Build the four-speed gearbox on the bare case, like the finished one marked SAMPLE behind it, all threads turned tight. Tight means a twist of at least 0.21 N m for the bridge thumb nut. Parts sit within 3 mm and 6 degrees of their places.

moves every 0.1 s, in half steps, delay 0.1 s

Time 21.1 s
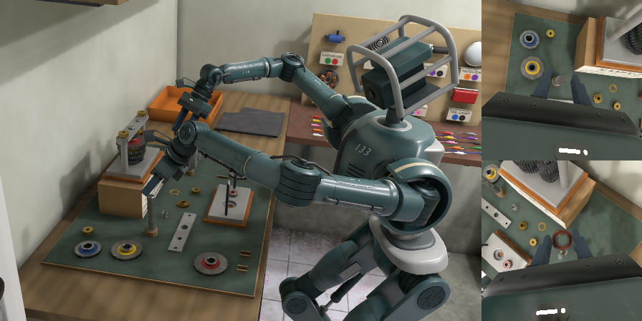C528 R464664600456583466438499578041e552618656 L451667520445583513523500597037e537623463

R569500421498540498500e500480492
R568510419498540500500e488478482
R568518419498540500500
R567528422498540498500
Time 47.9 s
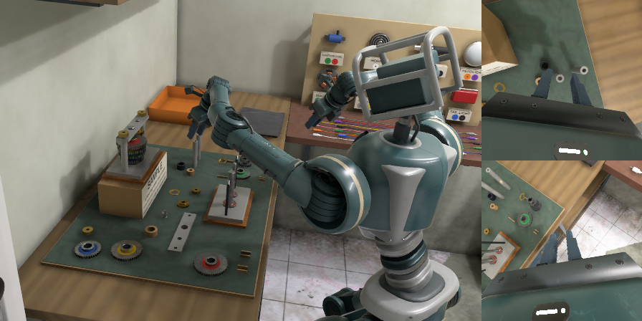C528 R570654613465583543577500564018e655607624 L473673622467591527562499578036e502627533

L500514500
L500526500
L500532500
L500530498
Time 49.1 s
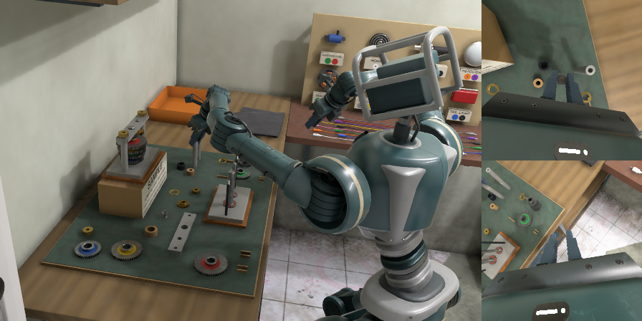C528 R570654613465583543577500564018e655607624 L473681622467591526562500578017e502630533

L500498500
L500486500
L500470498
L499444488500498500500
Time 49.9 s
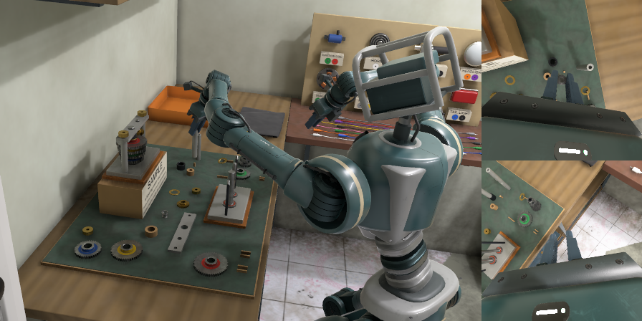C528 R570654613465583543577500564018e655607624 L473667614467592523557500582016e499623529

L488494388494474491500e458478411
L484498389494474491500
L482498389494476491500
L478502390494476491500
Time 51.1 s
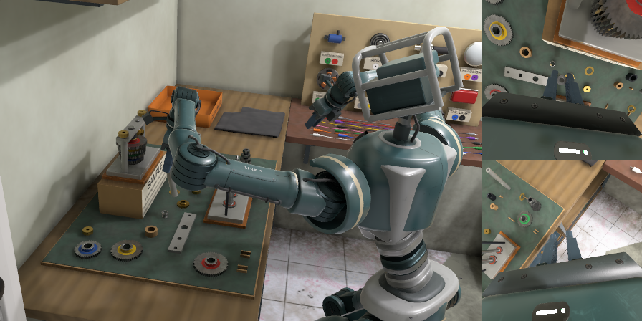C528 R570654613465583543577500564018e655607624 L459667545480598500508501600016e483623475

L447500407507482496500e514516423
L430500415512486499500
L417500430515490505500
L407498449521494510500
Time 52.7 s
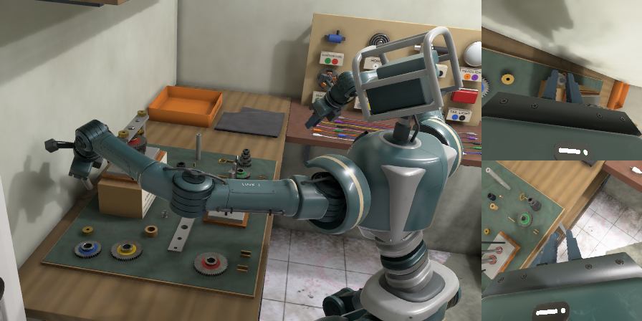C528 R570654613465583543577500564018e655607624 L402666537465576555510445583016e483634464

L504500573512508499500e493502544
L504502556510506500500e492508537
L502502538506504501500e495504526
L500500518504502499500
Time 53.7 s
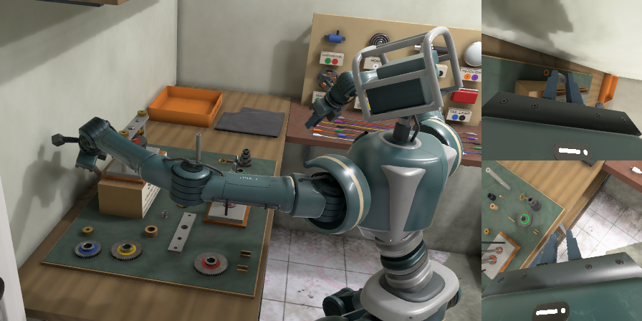C528 R570654613465583543577500564018e655607624 L403666552469571563514438577016e481634475

L501534504
L501542506
L501546506
L501546504
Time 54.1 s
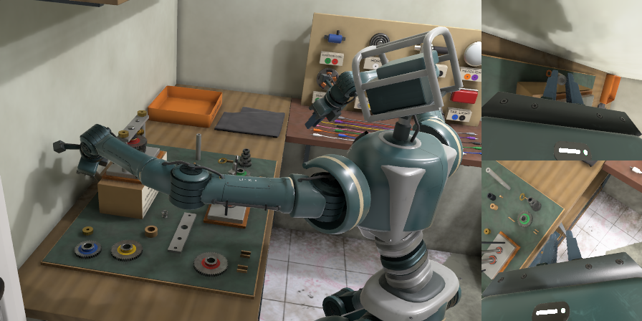C528 R570654613465583543577500564018e655607624 L403672553469571563514438577016e481636475

L501536504
L503526503
L502512502
L500504500
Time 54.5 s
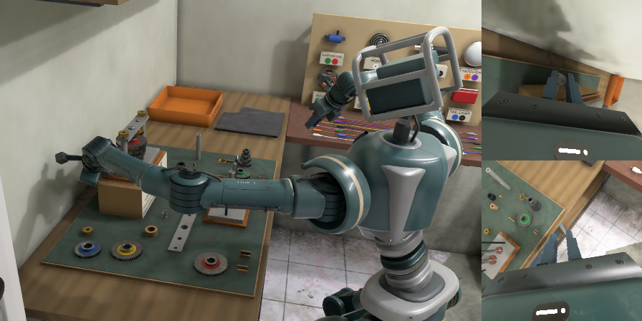C528 R570654613465583543577500564018e655607624 L403680554469571563514438577016e481639475

hold
hold
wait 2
L500502502
L501504504
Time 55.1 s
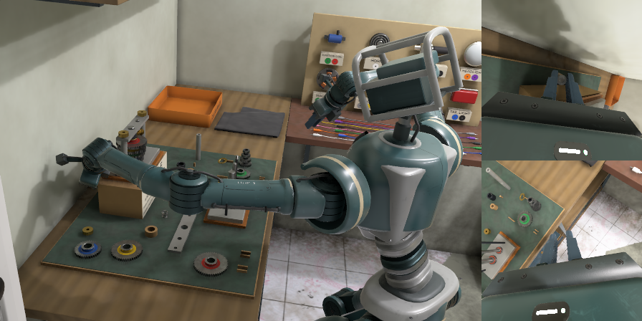C528 R570654613465583543577500564018e655607624 L403681554469571563514438577016e481640475

L501506504
L501506504
L501508504
L503508503
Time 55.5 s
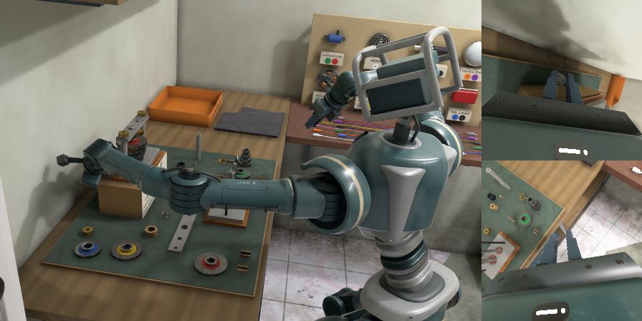C528 R570654613465583543577500564018e655607624 L403682555469571563514438577016e481640476

L503506503
L501506504
L501506506
L501506506
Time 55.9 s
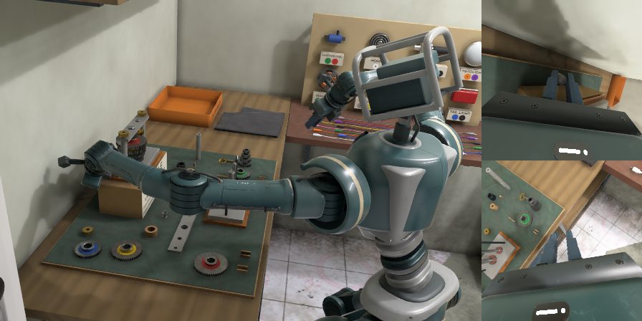C528 R570654613465583543577500564018e655607624 L404684555469571563514438577016e481641476

L501506504
L500500500
hold
hold
hold
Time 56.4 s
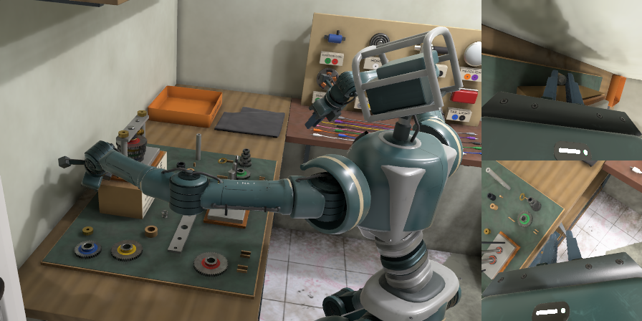C528 R570654613465583543577500564018e655607624 L404684556469571563514438577016e481641476

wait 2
L499500496
L499500488
L497502478
L496502472
L495502470
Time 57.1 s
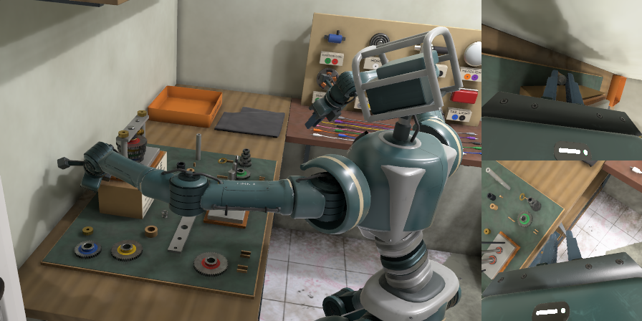C528 R570654613465583543577500564018e655607624 L403684553469571563514438577016e481641474

L495504468
L495504468
L495504468
L495502468
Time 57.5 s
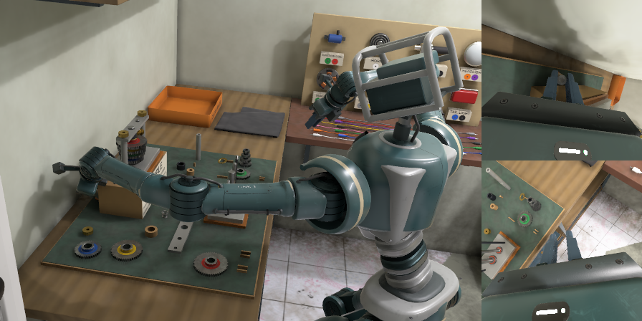C528 R570654613465583543577500564018e655607624 L403684547469571564514437576016e482641470

L495504468
L495504468
L495502468
L495502466
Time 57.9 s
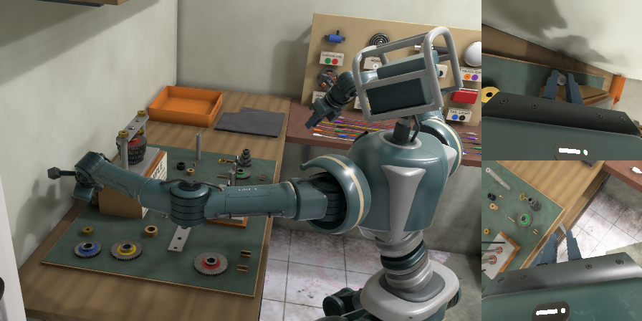C528 R570654613465583543577500564018e655607624 L402684541469570564514437576016e482642466

L493504467
L493502469
L493502469
L495502468
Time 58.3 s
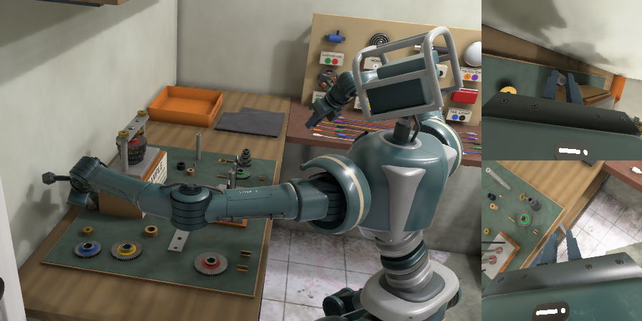C528 R570654613465583543577500564018e655607624 L401684534469570564514437576016e483642463

L495502468
L495502468
L495502468
L495502470
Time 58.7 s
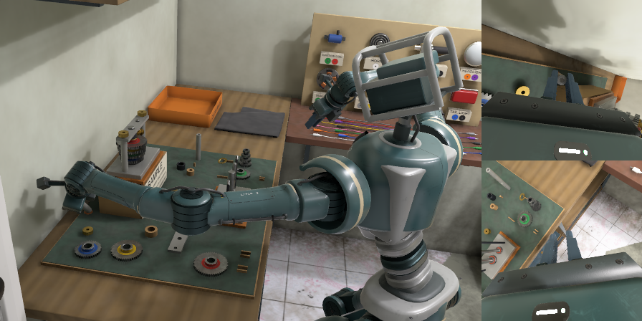C528 R570654613465583543577500564018e655607624 L400684528469571564514437576016e484642460

L494502473
L495502479
hold
L499502496
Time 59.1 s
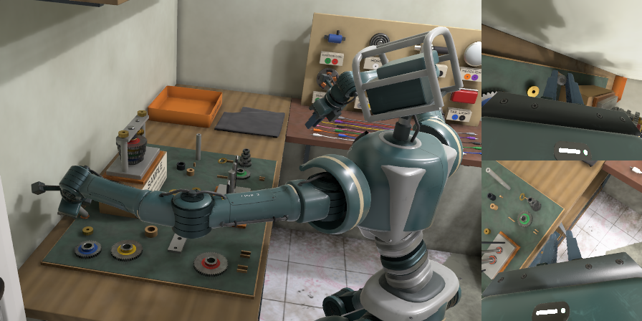C528 R570654613465583543577500564018e655607624 L399684523469571564514437576016e485642458

hold
hold
L500492500
L500482500
L500458498
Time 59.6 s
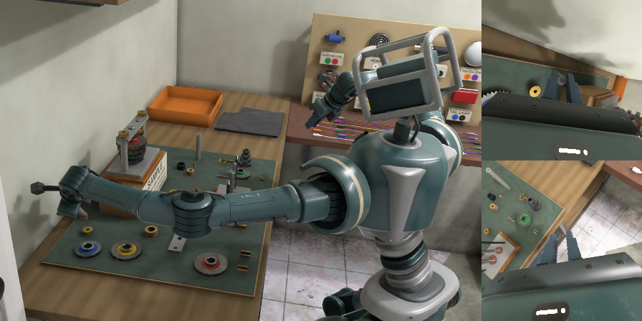C528 R570654613465583543577500564018e655607624 L399683522469571563514438577016e485642457

L503440495
L504430491
L504434489
L502450491
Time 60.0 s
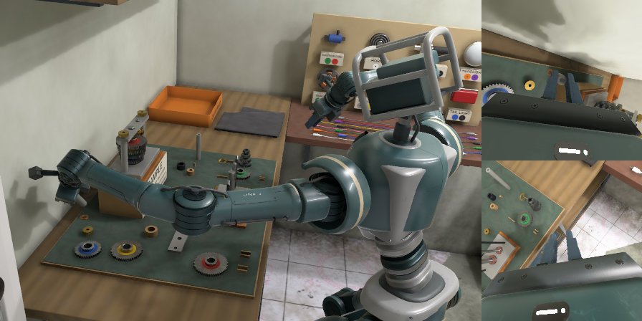C528 R570654613465583543577500564018e655607624 L399671520469571563514438577016e485639456

L501468494
hold
L500496500
hold
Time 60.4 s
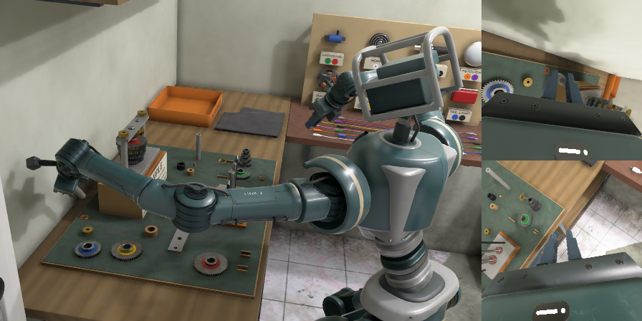C528 R570654613465583543577500564018e655607624 L400666519469571563514438577016e485637456

hold
L506498501496500501500
L513498501492500500500
L525496501485498495500
L537494502476498493500
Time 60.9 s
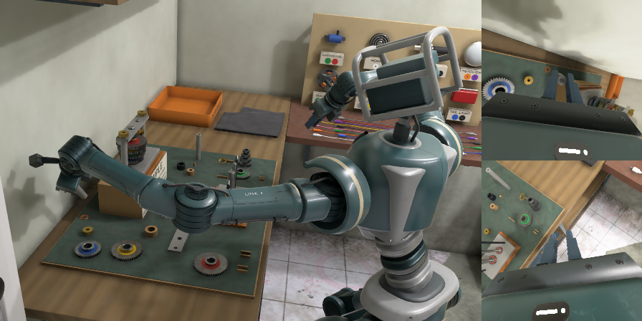C528 R570654613465583543577500564018e655607624 L401665520469574560514441579016e485637455

L550490503470496492500
L556488504468496493500
L562486505465494491500
L569486507465494489500
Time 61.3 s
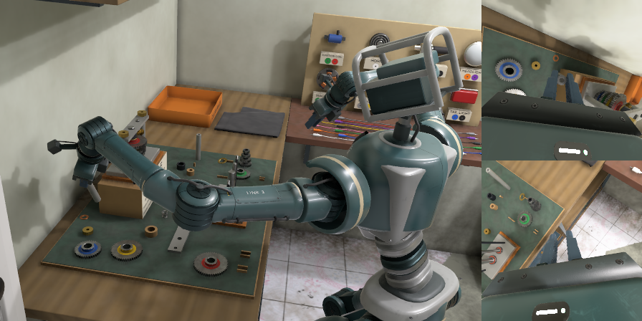C528 R570654613465583543577500563018e655607624 L412663520472586542509459591016e486634454

L580482511465494489500
L588478511467494491500
L595474514472496494500
L600474519477498497500e501478506
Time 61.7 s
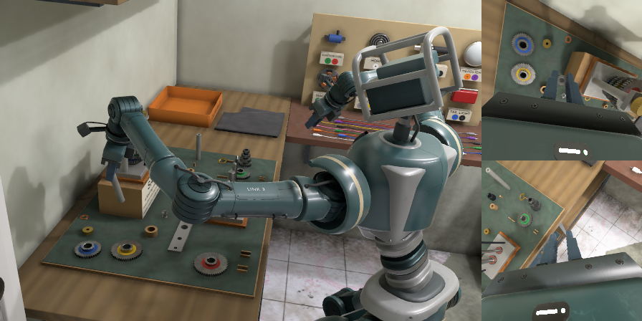C528 R570654613465583543577500563018e655607624 L429659522476595518502482598016e486631456

L601472523484502501500
L602470525491504504500
L602468525495506507500
L602468527495506507500
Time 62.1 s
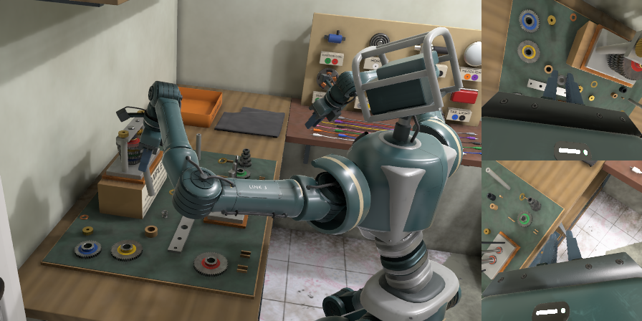C528 R570654613465583543577500563018e655607624 L450653526473596508503493600016e486628456

L605468528496506509500
L605468528496508509500
L605466528498508509500
L603468529497508507500e501458533
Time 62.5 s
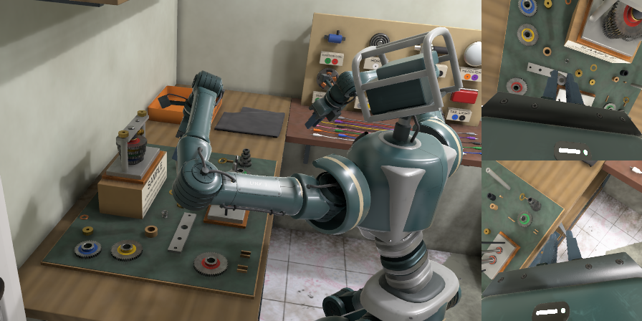C528 R570654613465583543577500563018e655607624 L468647531467594506507496600016e486625458

L603468529497508507500e508440535
L602470527498508509500e517426531
L595484522498506509500e523426530
L582502517497504505500e521442528
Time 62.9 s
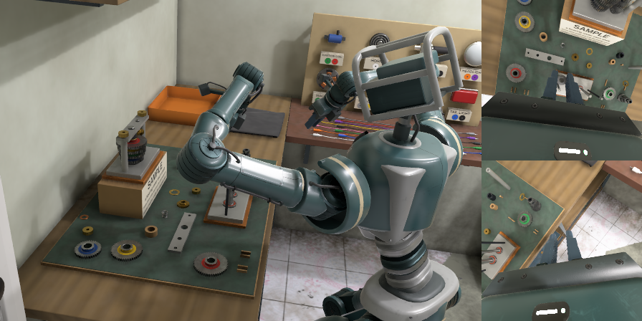C528 R570654613465583543577500563018e655607624 L492640537459591507513499599016e488613465

L556516510
L532520505500502500500
L513514501
hold
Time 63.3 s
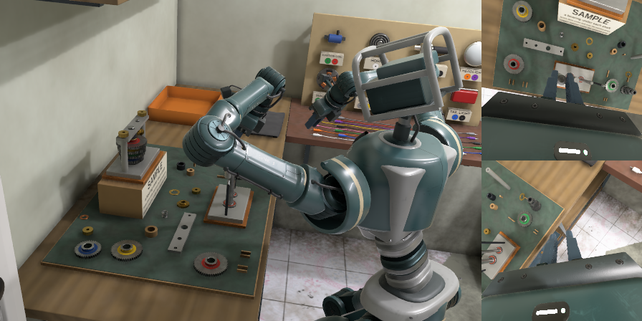C528 R570654613465583543577500564018e655607624 L502643539458590506515500599016e491605470

hold
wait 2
L500502500
L500504500
L502508500
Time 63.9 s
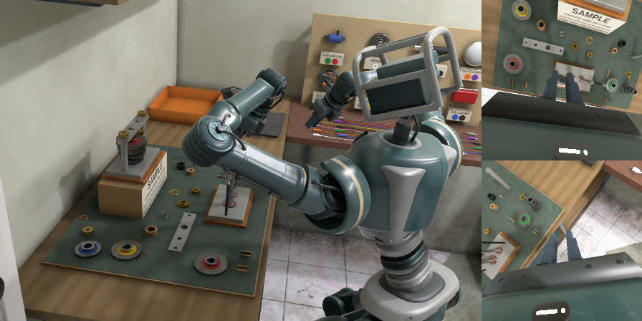C528 R570654613465583543577500564018e655607624 L502643539458590506515500599016e490606470

L502508500
L502510500
L500510500
L500510500
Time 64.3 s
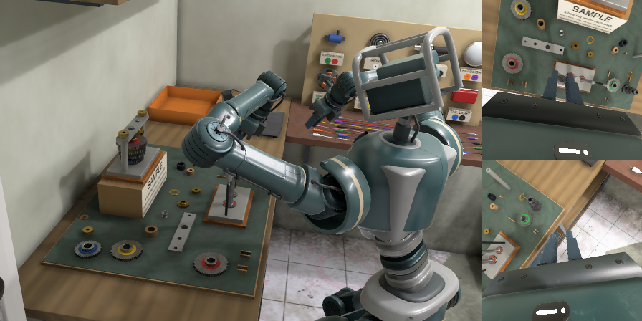C528 R570654613465583543577500564018e655607624 L502645539458590506515500599016e490606470

L500508500
L500506500
hold
hold
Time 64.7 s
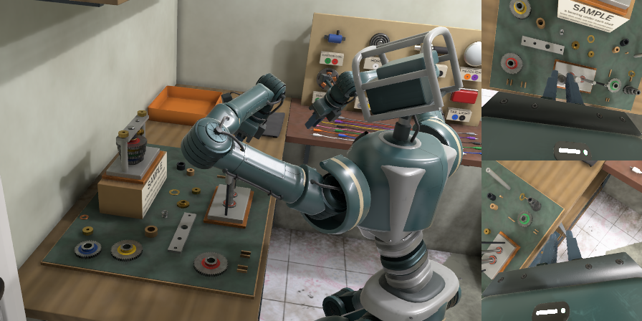C528 R570654613465583543577500564018e655607624 L502647539458590506515500599016e490607470

hold
L500512500
L500528500
L500550498
L500564498
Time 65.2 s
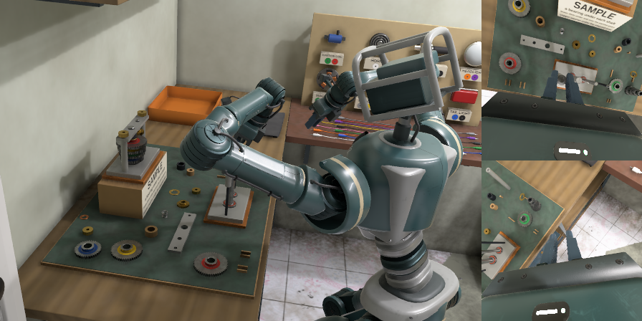C528 R570654613465583543577500564018e655607624 L502651539458590506515500599016e489608470

L500572498
L502574500e489520506
L502570500e492516510
L502564498
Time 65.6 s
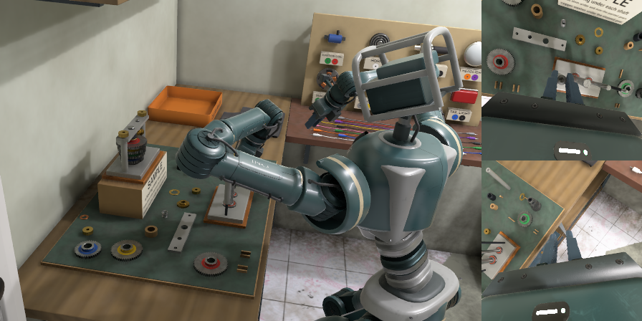C528 R570654613465583543577500564018e655607624 L502666539458590507515499599016e487613471

L502544498
L502526498
L502510498
L502504498500502498510
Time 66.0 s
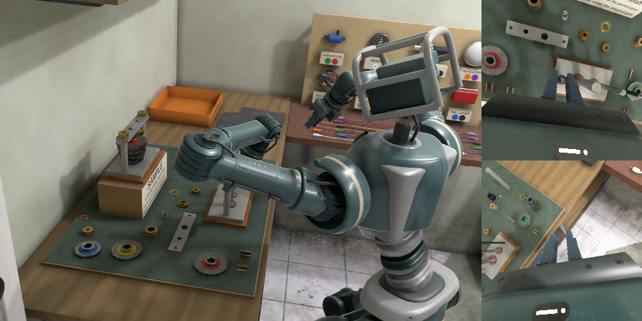C528 R570654613465583543577500564018e655607624 L502674539458590507515500599016e485616472

L502500498500502500507
L500498500500500500500
hold
L500496500
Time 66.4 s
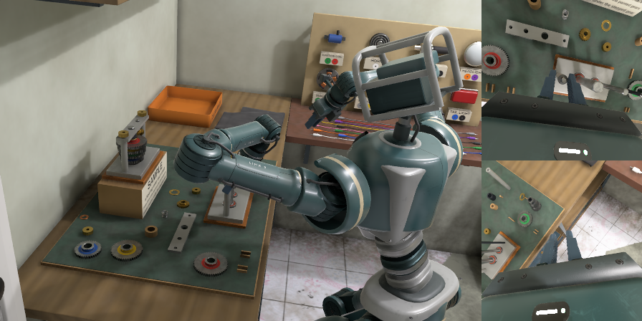C528 R570654613465583543577500564018e655607624 L502674539458590507515500599023e485617472

L506486499
L508470498500502500500
L497444497500506502500
L478428495500512502500
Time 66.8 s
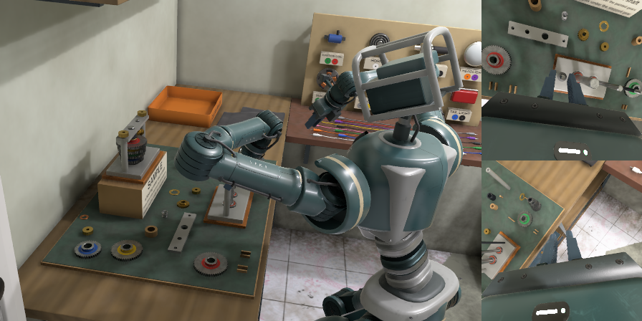C528 R570654613465583543577500564018e655607624 L503670538458590507516500599023e486615472

L446434496500520502500
L415452496501524504500
L397468496501526506500
L393474497501528506500e509532447
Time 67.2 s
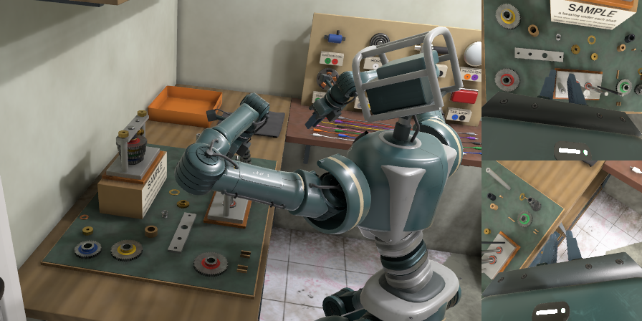C528 R570654613465583543577500564018e655607624 L490658537458589514530499595023e487618462

L393478497501528506500
L393480497501528506500
L393486497501528504500
L393490499501530506514
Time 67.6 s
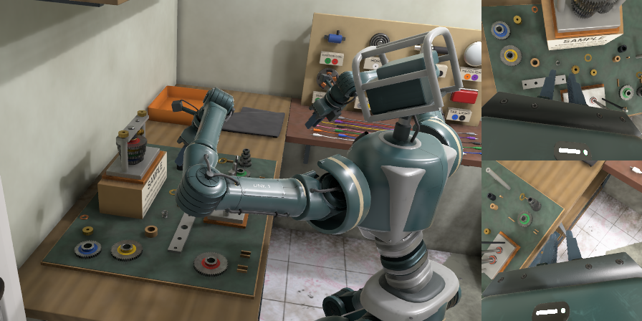C528 R570654613465583543577500564018e655607624 L468653537459588523549500587023e489624452

L393496499503530505500
L393500497503528505500
L391506497503528503500
L393512499503528503500
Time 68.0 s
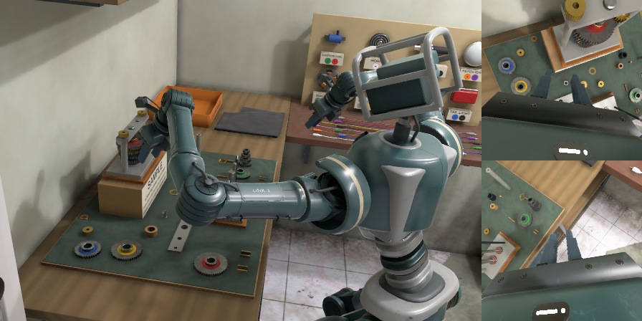C528 R570654613465583543577500564018e655607624 L445652536462586533566500575037e489628450

L395518499503528505500e492494520
L395524499503528505500
L397530498503528505500
L402542499503526503500
